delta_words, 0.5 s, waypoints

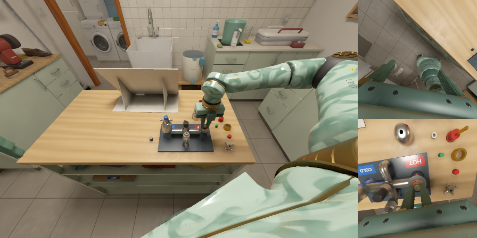R 124 436 354, 0 100 0, 100 0 7, 15. L -430 258 99, 0 100 0, 89 0 45, 110. Base. Head -27 48. Camera 538, 0 75 67, 100 0 0

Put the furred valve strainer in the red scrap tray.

R right 1 up 25 away 2 cw 3 close 15 L right 0 B500500500
